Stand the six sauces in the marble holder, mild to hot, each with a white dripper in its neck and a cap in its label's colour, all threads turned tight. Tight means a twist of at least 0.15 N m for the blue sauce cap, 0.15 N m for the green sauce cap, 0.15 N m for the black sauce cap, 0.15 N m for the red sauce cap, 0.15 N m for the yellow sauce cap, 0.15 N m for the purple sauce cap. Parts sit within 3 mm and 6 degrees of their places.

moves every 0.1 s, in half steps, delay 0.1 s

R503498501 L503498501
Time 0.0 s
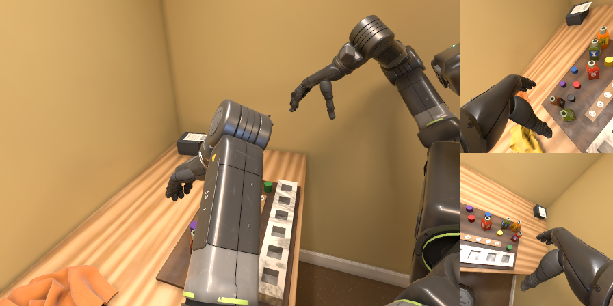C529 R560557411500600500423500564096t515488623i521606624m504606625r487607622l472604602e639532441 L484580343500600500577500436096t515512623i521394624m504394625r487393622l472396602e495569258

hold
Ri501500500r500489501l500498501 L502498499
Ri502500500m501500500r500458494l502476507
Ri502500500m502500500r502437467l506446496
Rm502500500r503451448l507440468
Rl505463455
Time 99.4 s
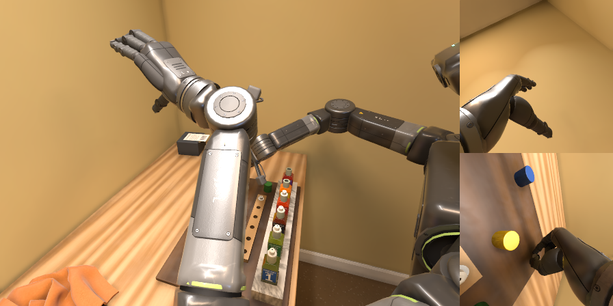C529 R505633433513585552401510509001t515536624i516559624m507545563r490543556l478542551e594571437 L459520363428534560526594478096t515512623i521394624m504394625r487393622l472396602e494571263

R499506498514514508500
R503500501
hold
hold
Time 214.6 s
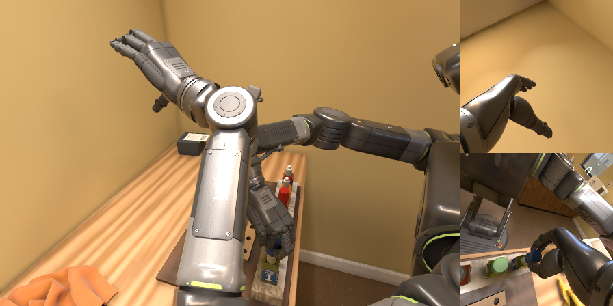C529 R520601332503600501554499416021t515528624i524564626m507565625r490543556l478542551e565562392 L459520363428534560526594478096t515512623i521394624m504394625r487393622l472396602e493570263

R503520501
R503516501
R503510501
R504506500t503519494m499491496
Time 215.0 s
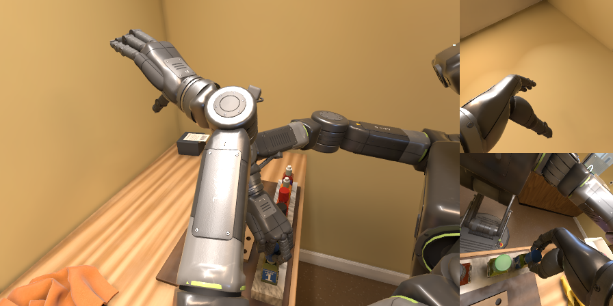C529 R520606332504600501554499416021t515528624i524564626m507565625r490543556l478542551e565564392 L459520363428534560526594478096t515512623i521394624m504394625r487393622l472396602e493570263

hold
R503502501
hold
hold
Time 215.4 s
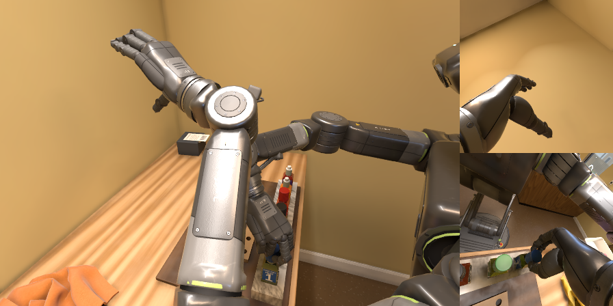C529 R520606332503600501554499416021t515528624i524564626m506564625r490543556l478542551e565565392 L460520363428534560526594478096t515512623i521394624m504394625r487393622l472396602e493570263

Rt503518495m500492498
Rt503517496i499490497m500493498e498514497
Rt503516496i499491497e494524494
R503502501500522500500t502515496m500494498
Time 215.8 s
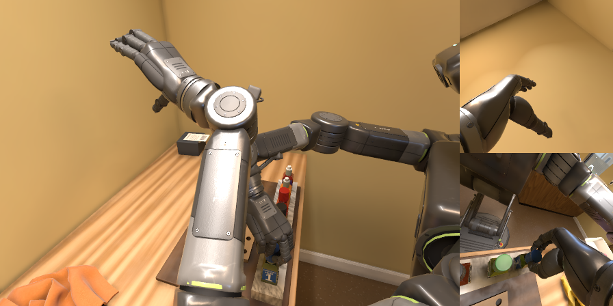C529 R520606332503600501554499416021t515528624i524564626m506565625r490543556l478542551e565566392 L459520363428534560526594478096t515512623i521394624m504394625r487393622l472396602e494570263

R503502501500566500500
R502502503500602500500t502515496i498492498
R504502502500614500500
R505502501498612501500t502514496e550446579
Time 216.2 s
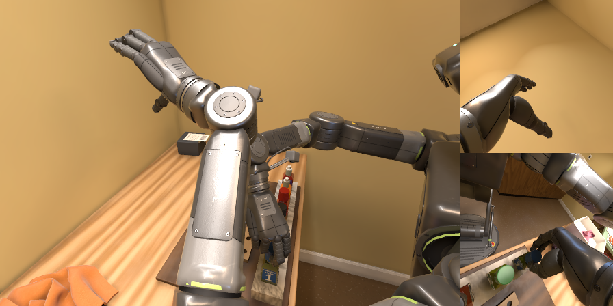C529 R520606332504600501517500401021t515528624i525564626m506565625r490543556l478542551e569568404 L459520363428534560526594478096t515512623i521394624m504394625r487393622l472396602e493570263

R504502500498602501500
R504502500498592501500
R504502500498584501500
R505502501498578501500e521426485
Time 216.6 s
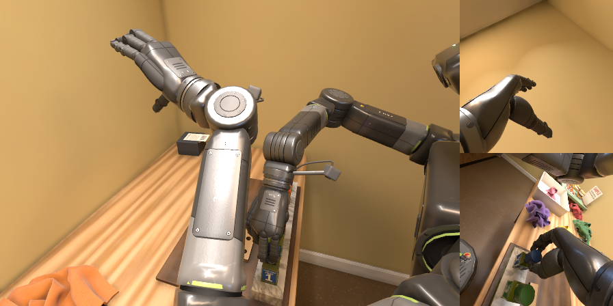C529 R520606332503600498447500415021t515527624i524564626m506565625r490543556l478542551e578553416 L459520363428534560526594478096t515512623i521394624m504394625r487393622l472396602e493571263

R504502500500576500500e507462484
R504502500499580498500e489498481
R504502500500590500500e469530476
R503502498500598500500e459542459
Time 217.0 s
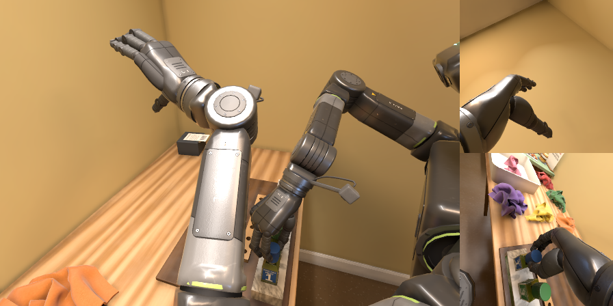C529 R520606332501600497413500450021t515528624i524564626m506565625r490543556l478542551e580544413 L459520363428534560526594478096t515512623i521394624m504394625r487393622l472396602e494570263

R502502499500608500500
R503502498501612502500
R505502497503598501500
R503502498502576499500t502511497i499494498m500495498
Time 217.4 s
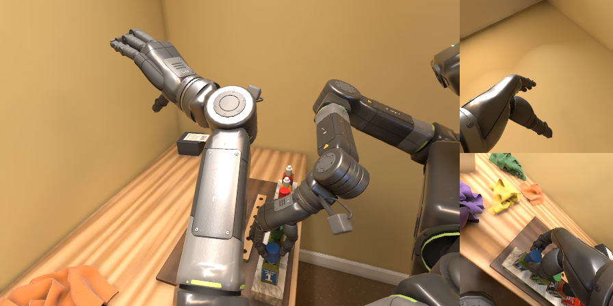C529 R520606332498600496404500529021t515528624i524564626m506565625r490543556l478542551e573547401 L459520363428534560526594478096t515512623i521394624m504394625r487393622l472396602e493571263

R502502499500542500500t501504499i500498499m500498499e484510463
R504502500500508500500t501500500i500501500m500500501
R504500500503462501500t501499500i500501500m500501500
R504500500504422500500t501498500i500502500m500501500
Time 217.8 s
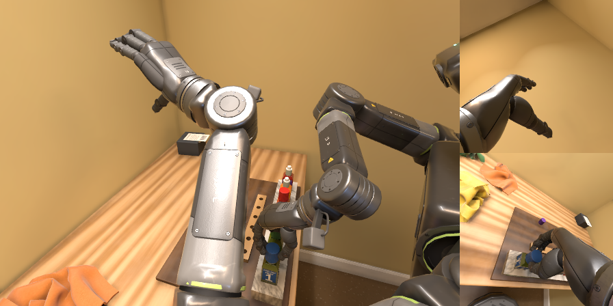C529 R520607332497600497420499560023t514527624i525564626m506566625r490543556l478542551e570547392 L459520363428534560526594478096t515512623i521394624m504394625r487393622l472396602e493570263

R504498502504400500500t500497500i500502500m500502499
R504496502504392500500t500495500i500506500m500505500r500500501l500500501e528528586
R504494502502394499500t500495500i499507500m500506500r500498504l500498503
R503494501502398499500t500497500m500504500r500499503l501498505e525522557
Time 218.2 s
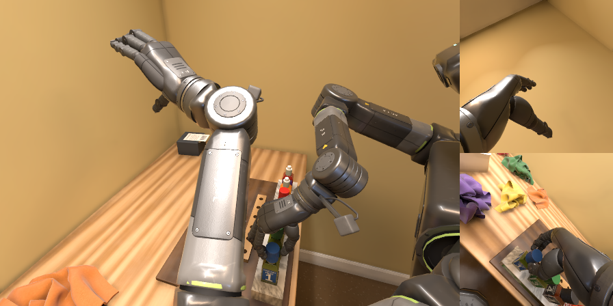C529 R520607332499600499400499498030t515523624i525568626m506569625r490543556l478542551e574551407 L459520363428534560526594478096t515512623i521394624m504394625r487393622l472396602e494570263

R501496502500402500500t500499500r500498506l500499503e519524542
R501496502498408501500r500500504l501498503
R501496502497412499500r500500504l501499503
R501498502500412500500r500500502l501499504
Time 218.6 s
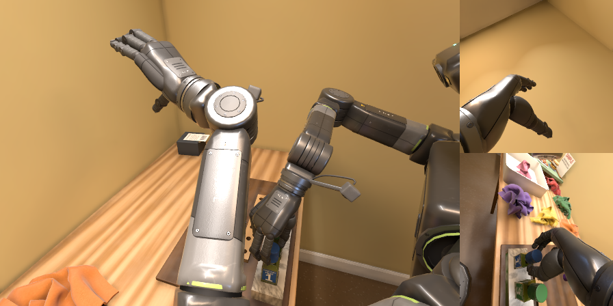C529 R520606332500600501420501439037t515520624i524573626m506573625r490541561l478540555e578557417 L459520363428534560526594478096t515512623i521394624m504394625r487393622l472396602e494570263

R503498501500408500500r500500502l500500502
R503498498500404500500l500500502e471534459
R502498499500402500500r500499501l500500501e471490445
R502498499500396500500r500499501e469468425
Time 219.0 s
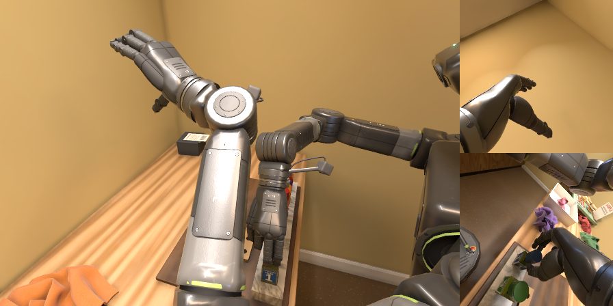C529 R520606332501600500481501402037t515520624i524573626m506573625r490541565l479539559e573569413 L459520363428534560526594478096t515512623i521394624m504394625r487393622l472396602e494570263

R503496501498398501500t500502500i500496499m500498500e461478409
R502496499498424501500t500505500i500494499m500495500
R503498501500456500500
R504500502500480500500t500504500i500496500m500495500
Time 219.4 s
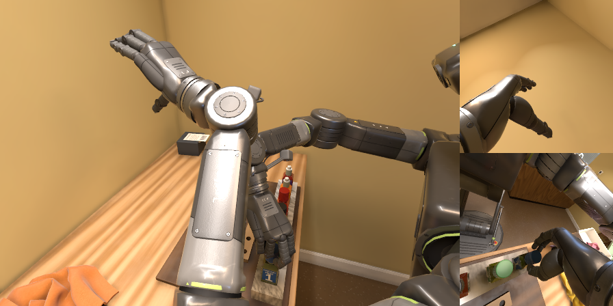C529 R520606332500600500546500411032t515522624i524570625m506571625r490540566l478539560e567565398 L459520363428534560526594478096t515512623i521394624m504394625r487393622l472396602e493571263

Rt500504500i500497500m500495500
Ri500497500m500495500
Rt500499500i500496500m500501500
Rm500501500
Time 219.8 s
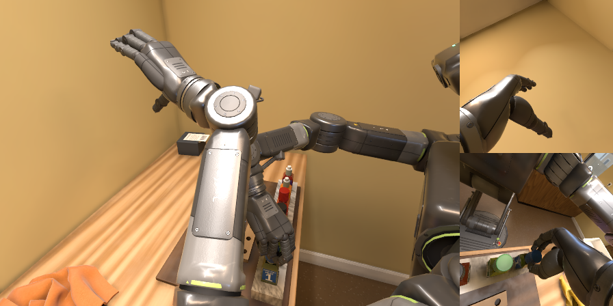C529 R520606332501600499554499416024t515526624i524566625m506566626r490540566l478539560e566566395 L459520363428534560526594478096t515512623i521394624m504394625r487393622l472396602e493570264

R503498501501520502500t500503499i500501500m500498499e507492519
R503498501501564502500t501508499i499499500m500495499r500500499l500500498
R502498503500600500500t501509498i499498499m500495498r500500497l501500497e543468591
R504498502500612500500t501509498i499496498m500495498
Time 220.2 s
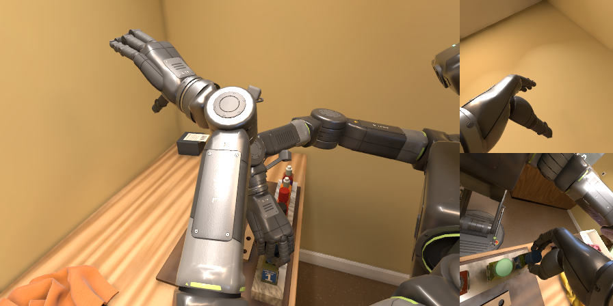C529 R520606332500600501536501407024t515526624i524565625m506565625r490540566l478539559e568564401 L459520363428534560526594478096t515512623i521394624m504394625r487393622l472396602e493570263

R504498500498610501500t501510498i499495498m500494498r500500497l501501497
R503498498498602501500t501511498r500500497e548404529
R503498498498594501500t501512497i499494499m500493498l501501498
R504498500498584501500r500500497l500500498
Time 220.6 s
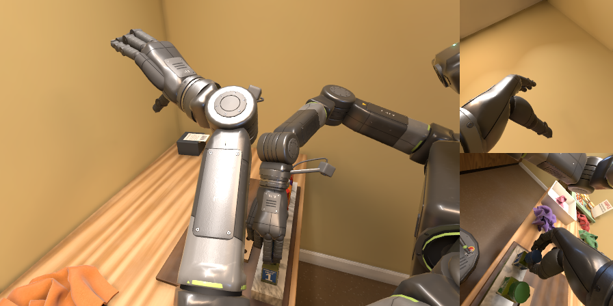C529 R520607332501600501461501408022t515527624i523565625m507565625r490540562l479540555e578550413 L459520363428534560526594478096t515512623i521394624m504394625r487393622l472396602e494570263

R504498500498574501500l500500498e535392442
R504498502500570500500t502512497r500501497l500500498e527412432
R503498501500572500500e517438436
R504498500500574500500l500501498e505464446
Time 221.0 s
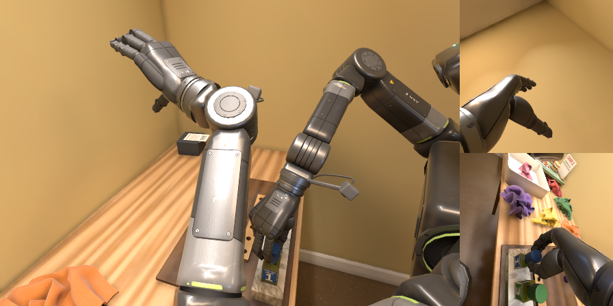C529 R520607332501600500418500443022t514527624i523565625m507565625r490540559l479540553e585527403 L459520363428534560526594478096t515512623i521394624m504394625r487393622l472396602e494570263

R503500498500576500500r500501499e490492460
R502498499498572501500e480510470
R502498499498564501500i500495499m499493498l500501500e474520476
R504498500500544500500t501505499i500498499m500497499e477522488
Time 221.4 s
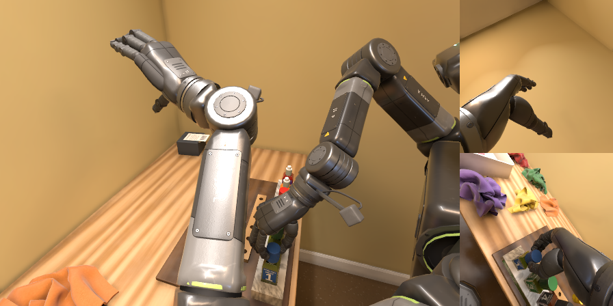C529 R520607332500600500400500492022t515527624i523565625m507565625r490541557l478541551e585524394 L459520363428534560526594478096t515512623i521394624m504394625r487393622l472396602e493571263

Rt500499500i499500500m501500500l500499500e482522501
R503498498500476500500i499501500m500501500l500499500e483546545
R503498501500434500500t500499500i500502500m500502500e477598598
R502498503500412500500t500498500i500502500m500502500e478634614
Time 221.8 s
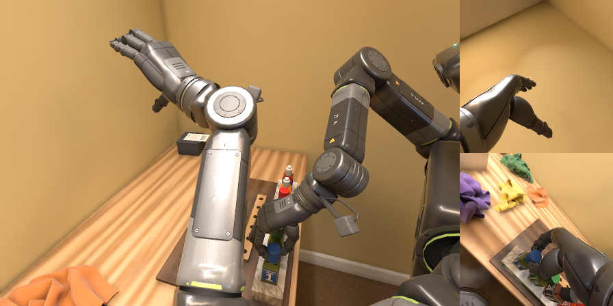C529 R520606332500600500400500509025t515526624i523566625m507566626r490542557l478541551e581529397 L459520363428534560526594478096t515512623i521394624m504394625r487393622l472396602e493570263

R501498506500408500500t500497500i500503500m500503500
R501498502500412500500t500495500i500505500m500506500r500499504l500500502
R501496497499412503500t500497500i500505500m500505500l501499505
R503498498499414503500i500503500e490564515
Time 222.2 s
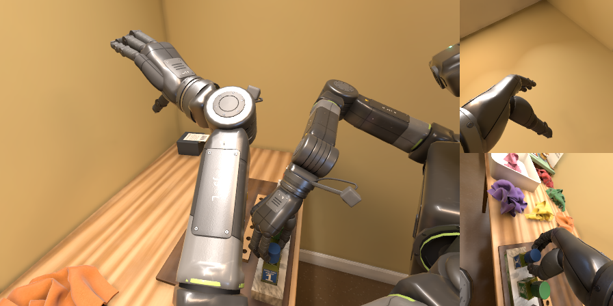C529 R520607333501600500417501444032t515523624i523570625m507570626r491541558l478540552e578551415 L459520363428534560526594478096t515512623i521394624m504394625r487393622l472396602e493571264

R501498502500412500500r500500505
R501498502500408500500l500500502
R503502501500404500500r499500504e465550458
R503500501500400500500l500500502e467504441
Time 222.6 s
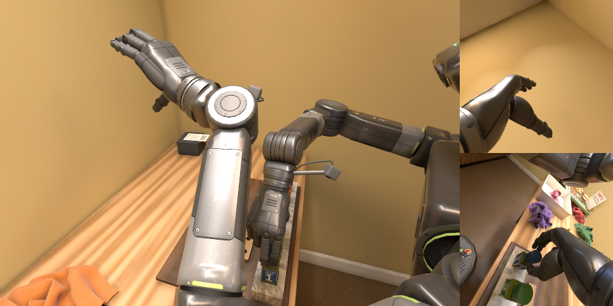C529 R520606332501600500467501406037t515521624i523573625m507573626r491540564l479539557e575566415 L459520363428534560526594478096t515512623i521394624m504394625r487393622l472396602e494570263

R502496499499412503500t500505500i500496500m499495500r500500501l500500502e471480436
R503494498499440503500m499494500
R504496500500466500500t500505500i500496500m500494499
Rt500504500i500496500m500494499
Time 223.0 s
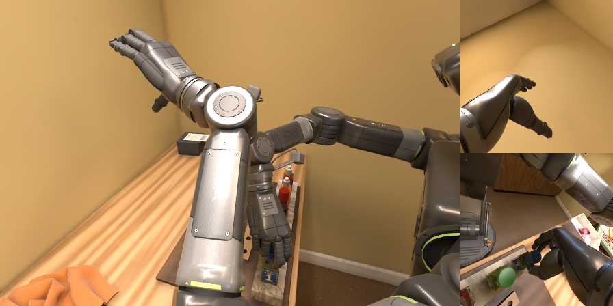C529 R520606332500600500526500403030t515524624i523570625m506569626r490540566l478539559e569565404 L459520363428534560526594478096t515512623i521394624m504394625r487393622l472396602e494570263

Rt500499500i500496500m500495500
Ri500496500m500501500
Ri500495500m500501500
R503500501501504502500i500495500
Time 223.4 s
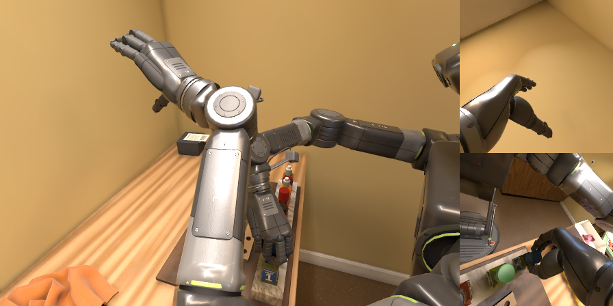C529 R520606332501600500531500405026t515524624i523565625m506565626r490540566l478539559e568566402 L459520363428534560526594478096t515512623i521394624m504394625r487393622l472396602e493570263

R503500501501536502500t500503500i500499500m500498500
R502498503501580502500t501508499i500499499m500496499r500500499l501500499e537466564
R502498503500602500500t501510498i500498499m500495499r500500497l501500497
R504498502498604501500t502509498i499496498m500495498e546420545
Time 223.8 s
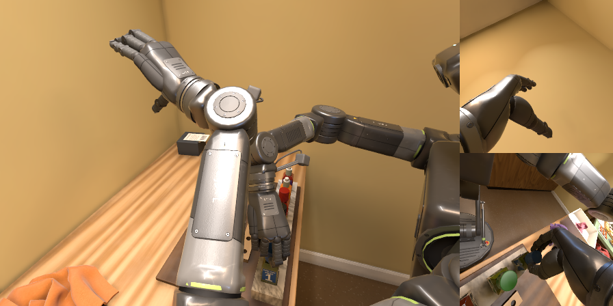C529 R520607332500600501505501400024t514525624i524564626m506565625r490540566l479539559e572563409 L459520363428534560526594478096t515512623i521394624m504394625r487393622l472396602e493570263

R504498500498594501500t502510498i499494498r500500497l501500497
R504498500498584501500t502510497m500494497r500500497e537388484
R503498498498574501500t501511497l500500498e532394464
R504498500498572501500t501510498i499495499m500495499r500500497l500500498e522420459
